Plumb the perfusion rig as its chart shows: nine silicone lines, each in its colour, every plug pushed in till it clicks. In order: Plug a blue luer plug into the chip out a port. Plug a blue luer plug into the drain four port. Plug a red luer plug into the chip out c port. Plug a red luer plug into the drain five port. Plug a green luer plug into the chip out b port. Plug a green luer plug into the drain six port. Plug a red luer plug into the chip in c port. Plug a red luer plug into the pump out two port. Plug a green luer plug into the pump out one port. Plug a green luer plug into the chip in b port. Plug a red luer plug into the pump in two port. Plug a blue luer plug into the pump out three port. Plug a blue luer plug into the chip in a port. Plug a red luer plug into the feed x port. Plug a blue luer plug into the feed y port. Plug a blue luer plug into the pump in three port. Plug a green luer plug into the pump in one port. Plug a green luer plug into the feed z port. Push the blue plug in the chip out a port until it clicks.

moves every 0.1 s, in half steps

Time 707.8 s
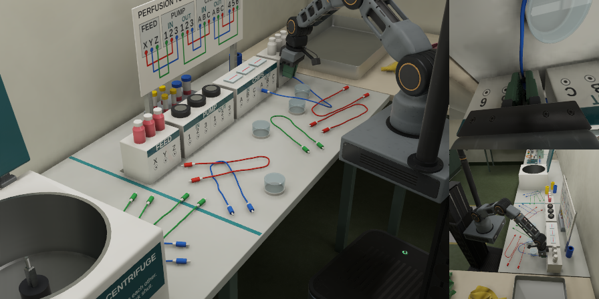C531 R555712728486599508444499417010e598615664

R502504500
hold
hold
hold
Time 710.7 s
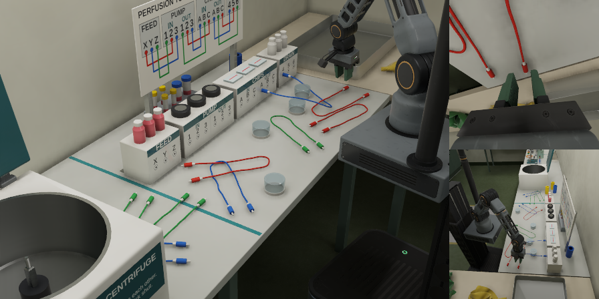C531 R604708715513598514429499571026e615596654

R502518504
R504538508
R506552508
R506554506
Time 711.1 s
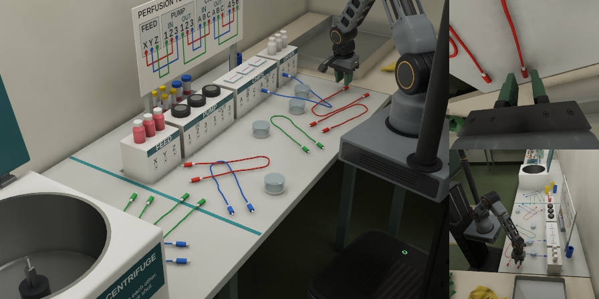C531 R604714716513598514429499571026e615599658

R504546504
R502530504
R502514502
hold
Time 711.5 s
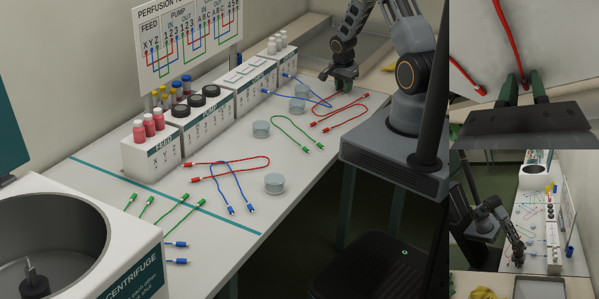C531 R605722717513598514429499571026e614604662

hold
R500500500500500498474
hold
R500500500500500500500
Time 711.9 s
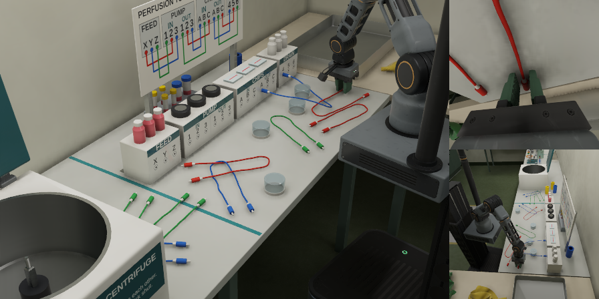C531 R605722717514598514429500571021e614604662

hold
R500500502
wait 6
R502500500
hold
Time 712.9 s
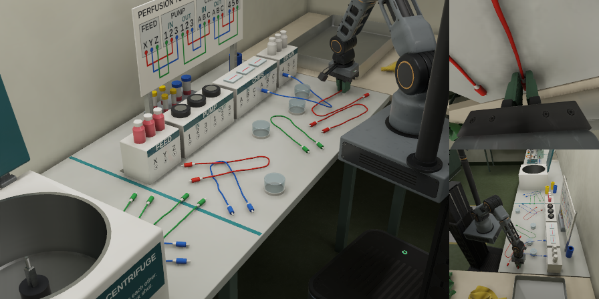C531 R605722717513598514429499571010e614604662

hold
hold
R500476502
R498450508
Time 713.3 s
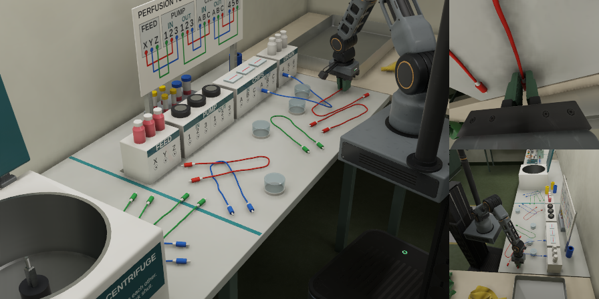C531 R606719717513598514429499571010e614603662

R485426521
R466422532500494500500
R435442520500466500500
R414472499500436500500
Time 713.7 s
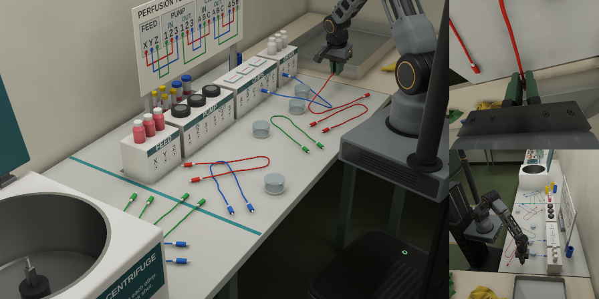C531 R598706722512598515423499563010e613598656

R411492485500416498500
R419498482500408500500
R427500482498408500500
R429500482500408500500
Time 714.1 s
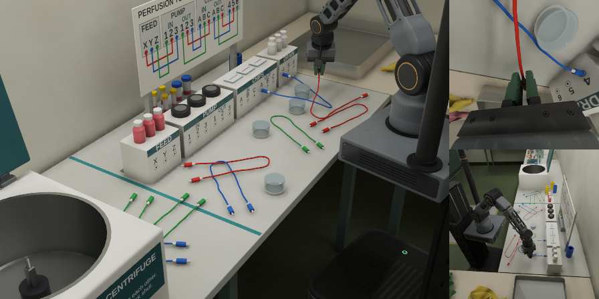C531 R579705718499598519400500497010e608597653

R429500482500406500500
R429500480500406500500
R423500478500408500500
R418504474500412500500
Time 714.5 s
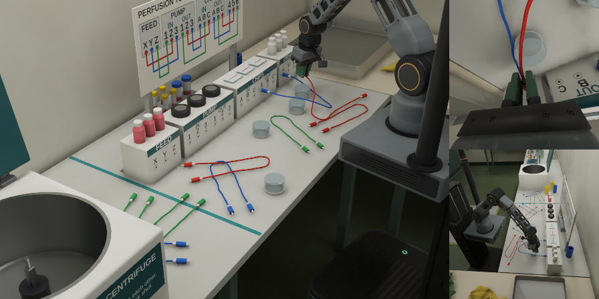C531 R563705714488598515424500435010e603599652

R418512472500434500500
R424522474500458500500
R449532483500480500500
R476538495
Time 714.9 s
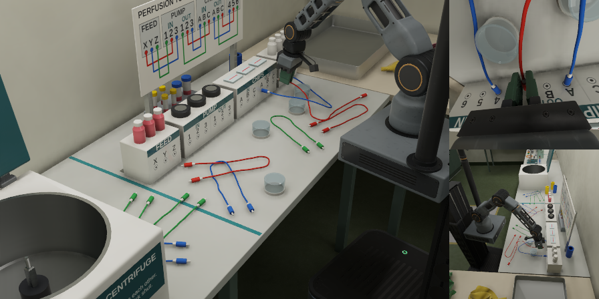C531 R550710709485598511444500417010e596603653

R490526505
R492508506500500502500
hold
hold
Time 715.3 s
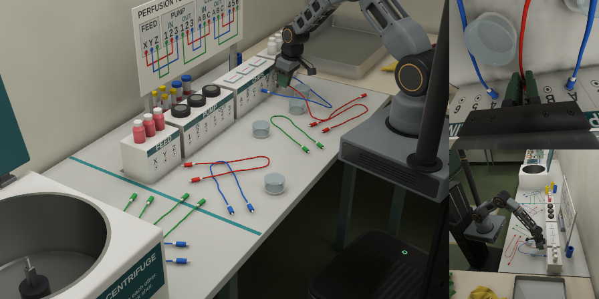C531 R549713710484598511444500417010e595606654

hold
R500500500
hold
hold
R498500502
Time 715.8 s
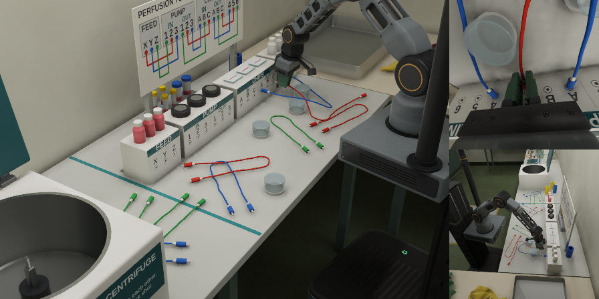C531 R549713710484598511444500417010e595606654

R496500504
R490500507
R488500507
R492500504
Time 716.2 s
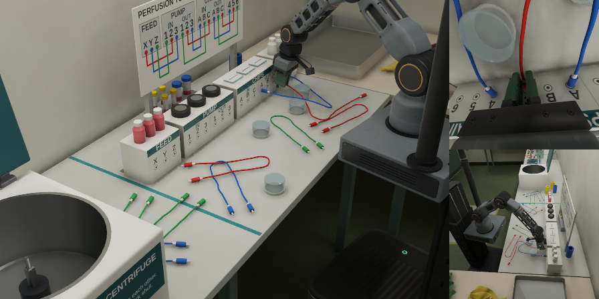C531 R547713711484598510444500417010e594607655

R496500504
hold
hold
hold
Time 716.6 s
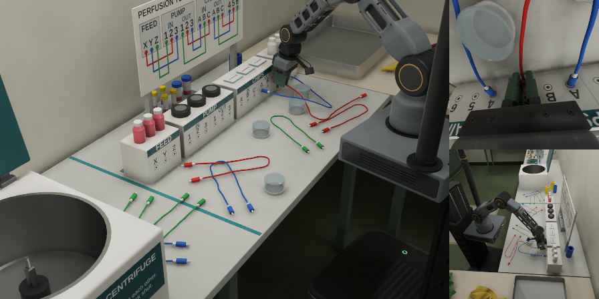C531 R547713711484598510444500417010e594608655

R485500511
R475500517
R473500520
R475500519
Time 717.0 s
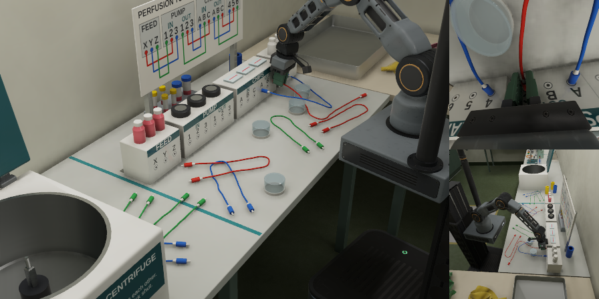C531 R545713712485599509444499417010e593610656

R481500515
R483500515
R492500506
R504500500
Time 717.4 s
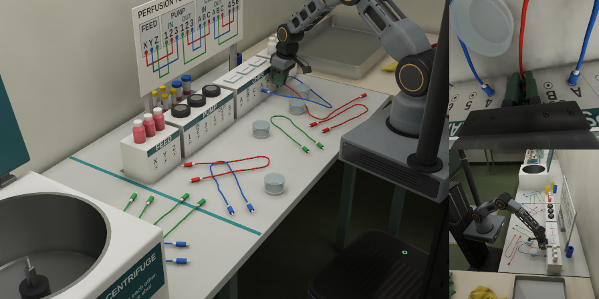C531 R545713712485598509444499417010e593609656

R506500498
hold
hold
R502498498500500500510
R504496500500500500516
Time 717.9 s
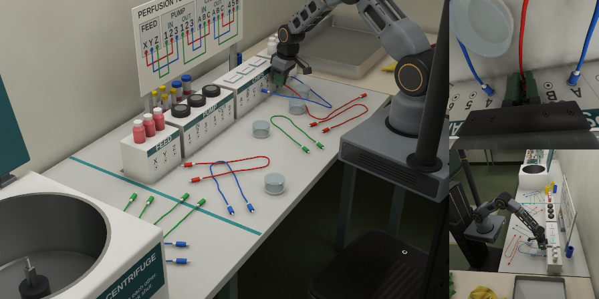C531 R545713712484598511444500417010e593608656

R512478495
R525458489500504500500
R557448483500520500500
R581464479498540500500
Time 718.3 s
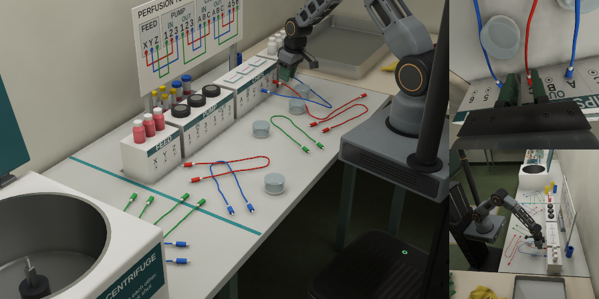C531 R553705710485598512437500423026e597602652

R595482481498560500500
R597494483500574500500
R591504485500580498500
R589504487500584498500
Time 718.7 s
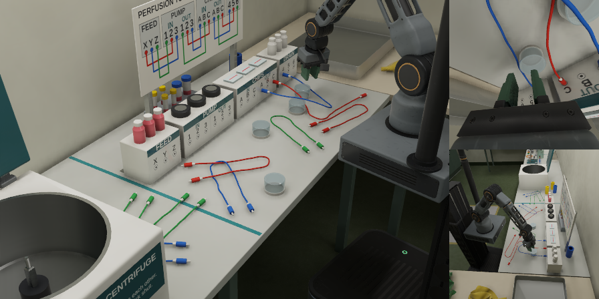C531 R571704707492598517409499459026e606594647

R586504489500586500500
R584504489500586500500
R583504487498586500500
R583506487498586500500
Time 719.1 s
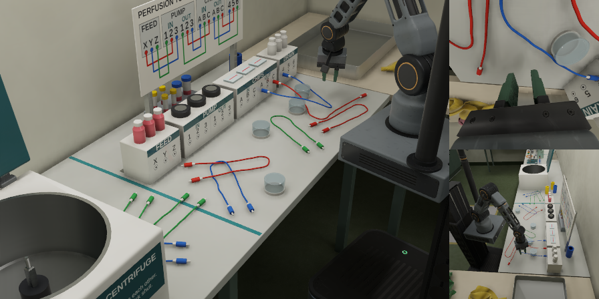C531 R591705704504598518404499527026e612590646

R587506487500584500500
R589508485500578498500
R585508485500568498500
R575510488500554500500
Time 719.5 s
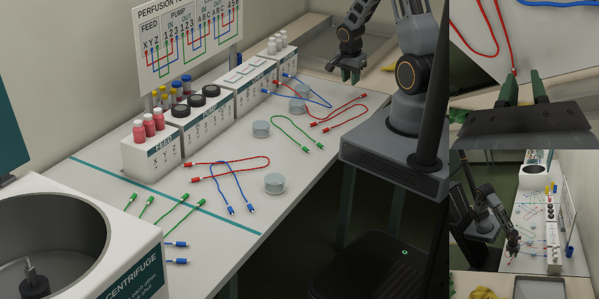C531 R607706701513598514427500569026e618589646

R558508491500536500500
R540506494500520500500
R522508497
R508508500
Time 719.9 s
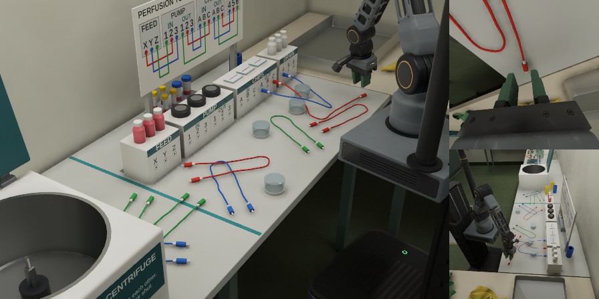C531 R616708699515598511441500581026e621589647

R500506500500500498500
hold
R500500500500500500500
hold
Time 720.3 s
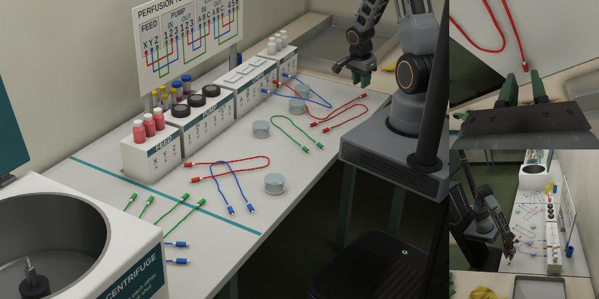C531 R616708700515598511441500581026e621589647

hold
hold
R502518502
R504538506
R506552508500502500500
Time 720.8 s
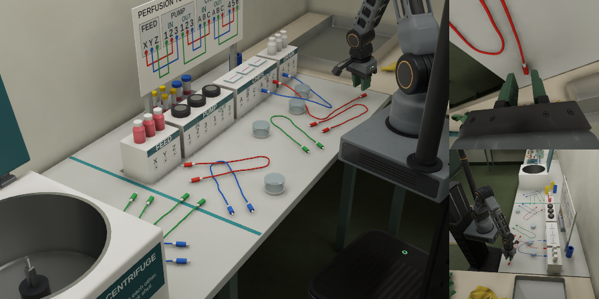C531 R617712700515598511441500581026e620591650

R506554506
R504544504
R502530504
R502514502
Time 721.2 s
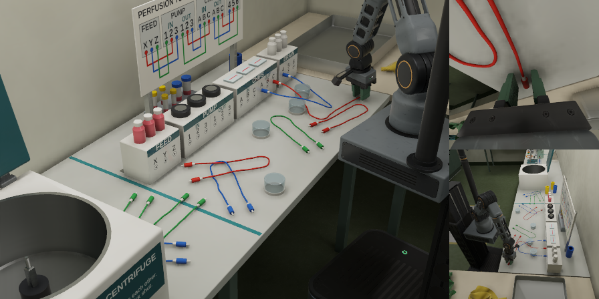C531 R618721701515598511442500581026e619597657

hold
hold
R500502500500500500474
hold
hold
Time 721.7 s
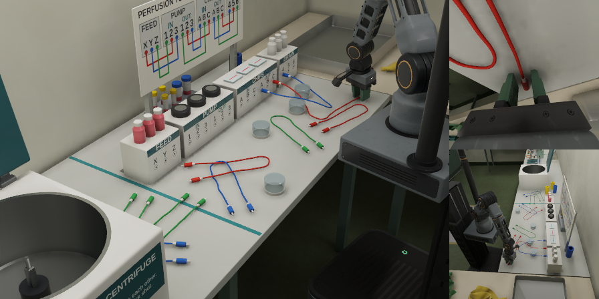C531 R618722701515598511442500581026e619597657

hold
hold
hold
hold
hold
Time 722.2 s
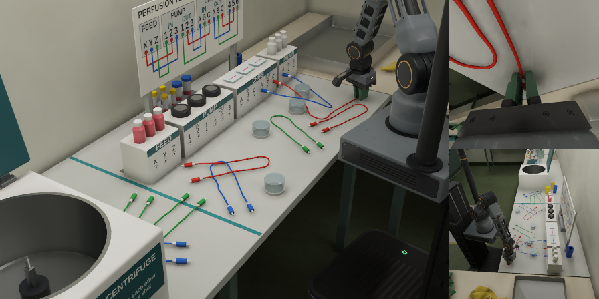C531 R618722701515598511442500581010e619597657

R498480502500498500500
R492456506500492500500
R477436515500468500500
R461432524500442500500
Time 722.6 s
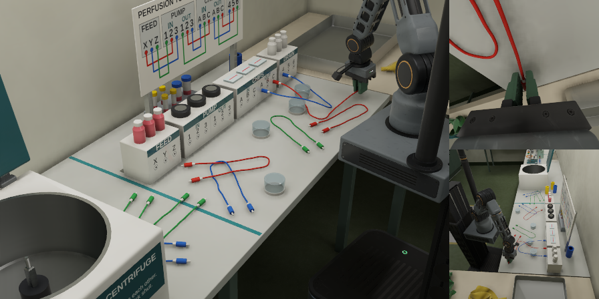C531 R617716702515598512438500578010e620593652

R446446533500426500500
R438464539500416500500
R436480542500412500500
R438490539500412500500
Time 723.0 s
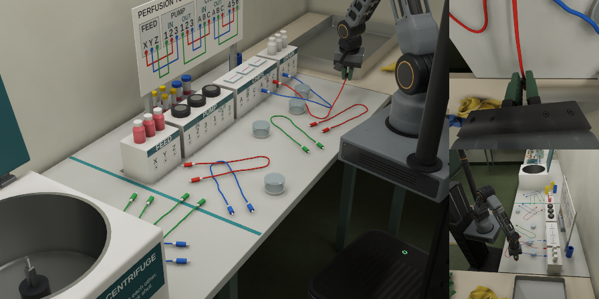C531 R604706710505598518404500527010e618591649

R436494538500412500500
R436498538500412500500
R436500540502412500500
R434504540500412500500
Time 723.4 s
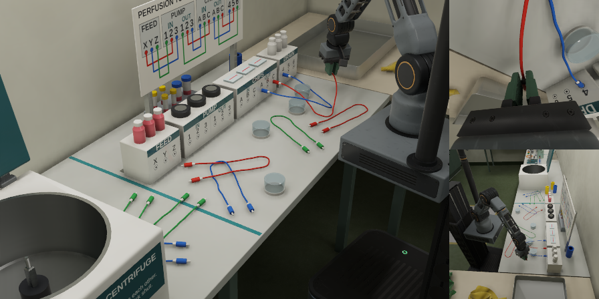C531 R592705717494598518404500471010e614595654

R428506540500414500500
R424512544500420500500
R428520544502442500500
R432528542502466502500
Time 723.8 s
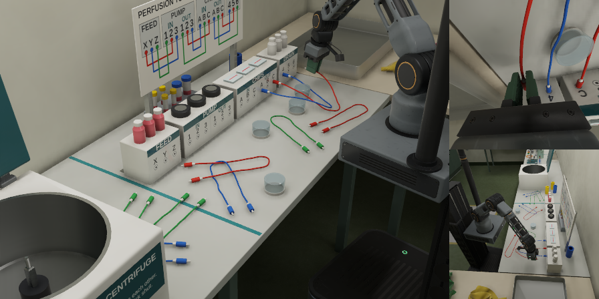C531 R575708728485598511439500421010e608605661

R450528533500486502500
R465524524500496500500
R481514515
R488504509
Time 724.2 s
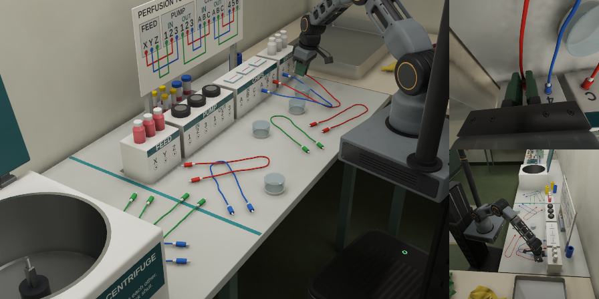C531 R567713733484598510444500417010e604613666

hold
hold
hold
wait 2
R494500502
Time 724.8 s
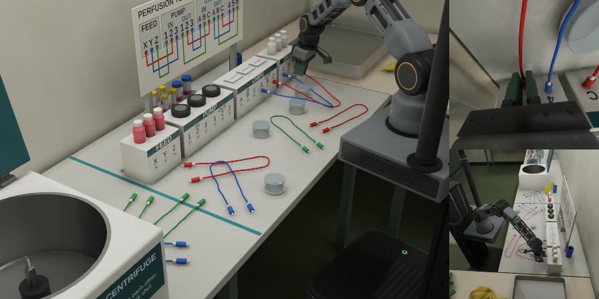C531 R566713734484598510444500417010e603614666

R488500505
R484500509
R485500511
R490500507
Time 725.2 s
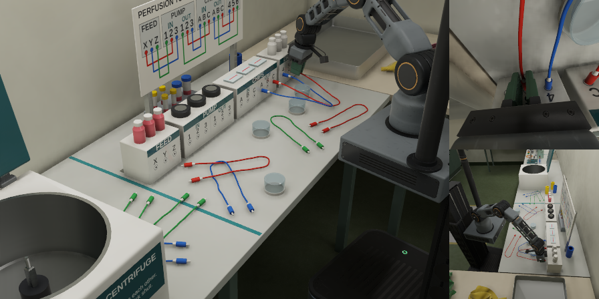C531 R563713735484598510444500417010e602616667

R496500502
hold
hold
R487500511
R475500517
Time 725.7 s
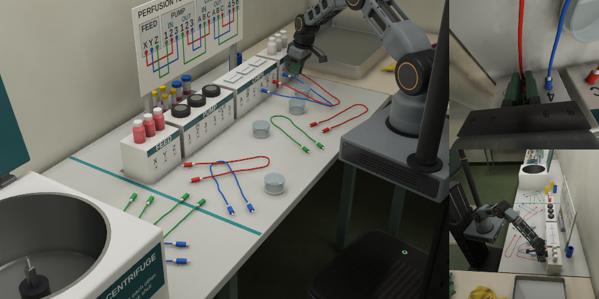C531 R562713736485598509444499417010e601617667

R475500517502500502500
R477500517
hold
hold
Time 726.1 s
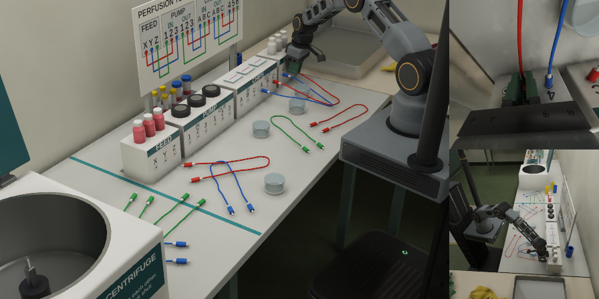C531 R561713737485599509444499417010e600619668

R494500504
R504500498
R506498496
R506498496
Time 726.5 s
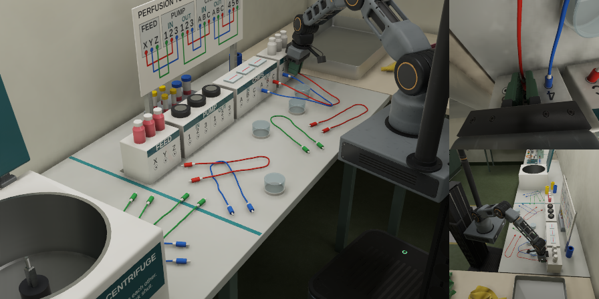C531 R561713737484598511444500417010e601617667

hold
hold
R504498498500500500510
R504496498498500500516
R509478489
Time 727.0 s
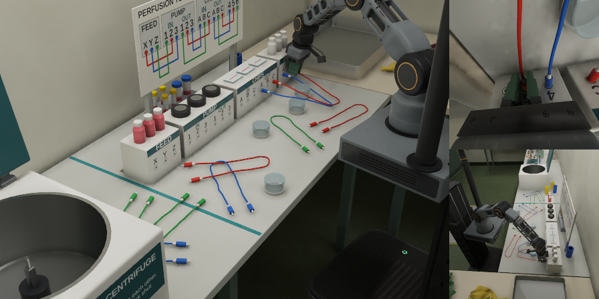C531 R561712736484598510444500417016e601617667

R515458475500498500500
R515454443502484500500
R513466409500466500500
R510480389500450500500
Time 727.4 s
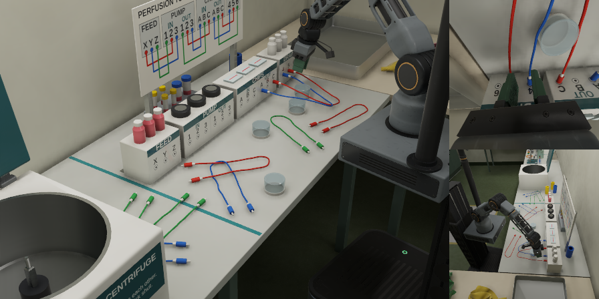C531 R565704722482598508458500409026e604605660

R506494384500436498500
R504502386498428498500
R502502390498424500500
R502502394498420500500
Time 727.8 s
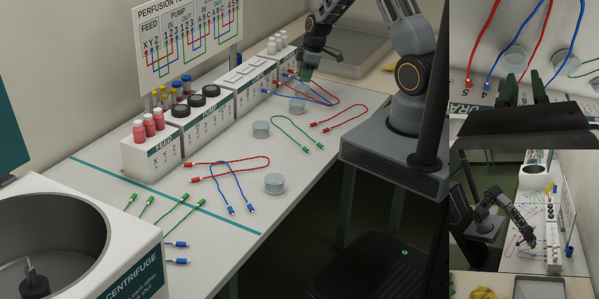C531 R565704702481598500501500400026e606595649

R500504396500418500500
R500504400500418500500
R501504402500418498500
R501504402500418498500
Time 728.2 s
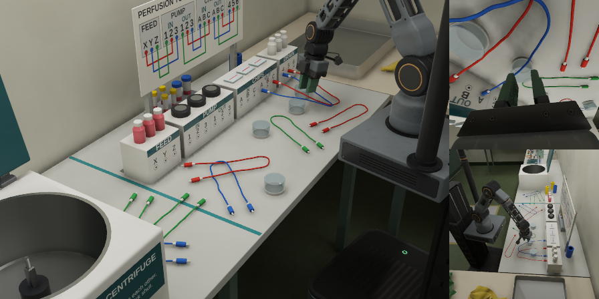C531 R566704678485598488563500423026e606590641

R501504402498418500500
R503502404498420500500
R503504402500420500500
R500504398500420500500
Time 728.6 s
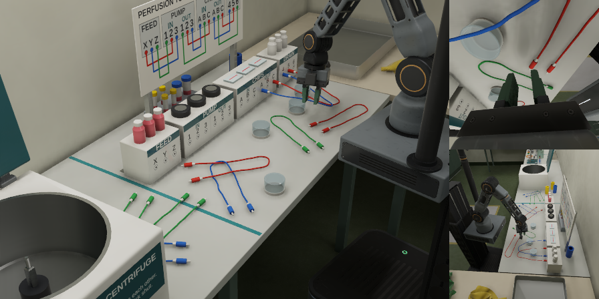C531 R566705657494598482596500471026e604587633

R500506398500422500500
R502506396498426500500
R502508394498432500500
R503508404500444500500
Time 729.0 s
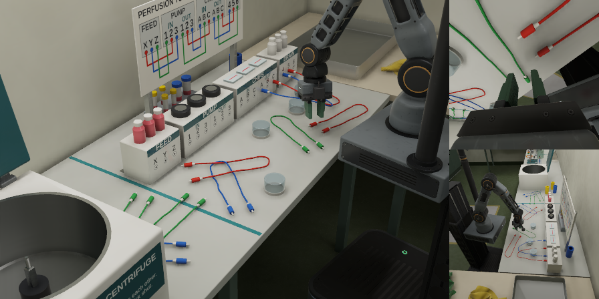C531 R566706635504598481597500523026e602584624

R501506416500458500500
R500504436500472500500
R500504456498484500500
R497506478
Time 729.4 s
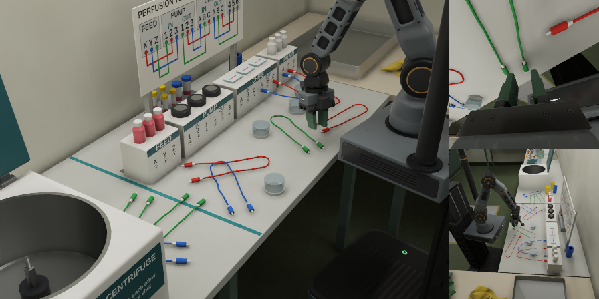C531 R566707623508598483591500541026e601584617

R498508492
R500506500
hold
hold
hold
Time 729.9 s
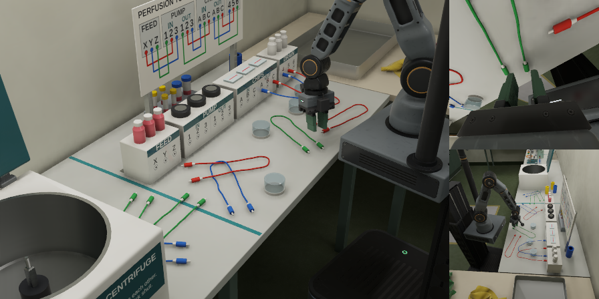C531 R566708622508598482591500541026e600584617

R504520498
R508540496
R508554494
R506554494
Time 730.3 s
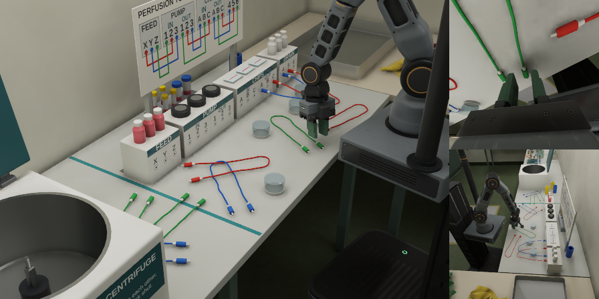C531 R568715622508598482591500541026e594588619

R504546496
R502532498
R502516498
R500502500
